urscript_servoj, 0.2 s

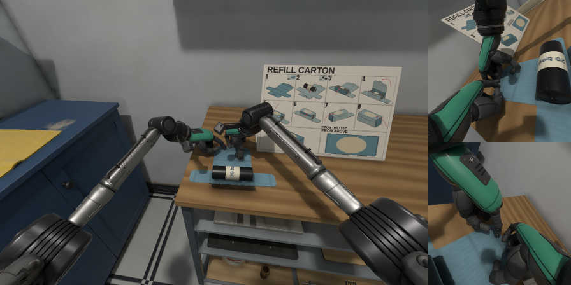R joints 70 5 -45 60 36 -70 9, 675 -2 -1, -5 -3 -100, 89 45 -6, 26, tips 16 19 106, 16 75 107, 6 44 74, -10 40 66, -22 39 60. L joints 55 21 -31 75 58 -63 -28, 660 87 -4, 13 -14 -98, -65 74 -19, 0, tips 33 -78 95, 29 -110 122, 6 -41 64, -10 -38 59, -22 -37 55. Torso joints 188. Base. Camera 175 9 427, 79 9 -61, 10 -99 -2
servoj([1.2143, 0.0952, -0.7875, 1.0482, 0.6267, -1.2267, 0.1500]) # right
rq_move(187) # right
set_thumb([0.016, 0.019, 0.106]) # right
set_index([0.016, 0.075, 0.107]) # right
set_middle([0.006, 0.044, 0.074]) # right
set_ring([-0.010, 0.040, 0.066]) # right
set_little([-0.022, 0.039, 0.060]) # right
servoj([0.9660, 0.3653, -0.5436, 1.3127, 1.0151, -1.0984, -0.4854]) # left
rq_move(255) # left
set_thumb([0.033, -0.078, 0.095]) # left
set_index([0.029, -0.110, 0.122]) # left
set_middle([0.006, -0.041, 0.064]) # left
set_ring([-0.010, -0.038, 0.059]) # left
set_little([-0.022, -0.037, 0.055]) # left
set_torso([0.188])
set_base([0.000, 0.000, 0.0000])

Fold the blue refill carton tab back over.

servoj([1.2527, 0.0713, -0.7801, 0.9899, 0.6383, -1.2287, 0.1271]) # right
set_thumb([0.016, 0.018, 0.106]) # right
set_index([0.016, 0.075, 0.108]) # right
set_ring([-0.010, 0.040, 0.067]) # right
set_little([-0.021, 0.039, 0.060]) # right
servoj([0.9781, 0.3579, -0.5626, 1.2862, 0.9994, -1.1173, -0.4849]) # left
set_thumb([0.033, -0.079, 0.094]) # left
set_index([0.028, -0.095, 0.126]) # left
set_middle([0.006, -0.040, 0.064]) # left
set_base([0.000, 0.000, 0.0005])
